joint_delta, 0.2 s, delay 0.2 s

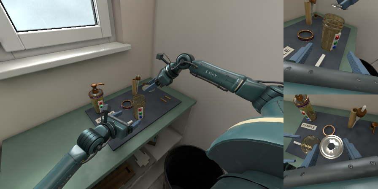R joints 49 73 -42 97 -84 58 -25, 540 -354 169, 55 44 -71, 64 -77 1, 65. L joints 39 5 -62 93 -149 35 7, 470 -197 87, 44 -83 -34, -89 -46 0, 95. Torso joints 376. Base. Head -31 36. Camera 104 -45 500, 69 -42 -59, -51 -86 0

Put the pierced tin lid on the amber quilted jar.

R466557495650464446619499 L500500500500499500500500 B500500500
